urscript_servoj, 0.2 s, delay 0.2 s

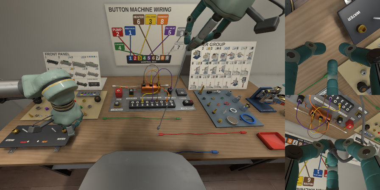R joints -37 138 85 105 -92 102 120, 432 -146 458, 41 24 -88, -14 97 20, 11, tips 0 -14 147, 11 6 148, -11 6 147. L joints 103 57 -95 139 -133 133 122, 333 307 150, 0 29 -96, 0 96 29, 25, tips 0 20 147, 17 -10 147, -18 -10 147. Torso joints 306. Base. Head 0 42. Camera 108 0 547, 74 0 -68, 0 -100 0
servoj([-0.6484, 2.4131, 1.4796, 1.8343, -1.6131, 1.7837, 2.0967]) # right
rq_move(236) # right
set_thumb([0.000, -0.014, 0.147]) # right
set_index([0.011, 0.006, 0.148]) # right
set_middle([-0.011, 0.006, 0.147]) # right
servoj([1.8062, 0.9966, -1.6663, 2.4220, -2.3160, 2.3259, 2.1246]) # left
rq_move(211) # left
set_thumb([0.000, 0.020, 0.147]) # left
set_index([0.017, -0.010, 0.147]) # left
set_middle([-0.018, -0.010, 0.147]) # left
set_torso([0.306])
set_base([0.000, 0.000, 0.0000])
set_head([-0.0006, 0.7408])

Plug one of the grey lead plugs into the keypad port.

servoj([-0.6794, 2.2410, 1.3687, 1.9792, -1.6945, 1.8418, 1.9958]) # right
rq_move(255) # right
set_thumb([0.000, -0.013, 0.146]) # right
set_index([0.008, 0.004, 0.146]) # right
set_middle([-0.008, 0.004, 0.145]) # right
servoj([1.8042, 0.9951, -1.6666, 2.4223, -2.3173, 2.3254, 2.1267]) # left
rq_move(212) # left
set_index([0.018, -0.011, 0.147]) # left
set_middle([-0.018, -0.011, 0.147]) # left
set_base([0.000, 0.000, -0.0001])
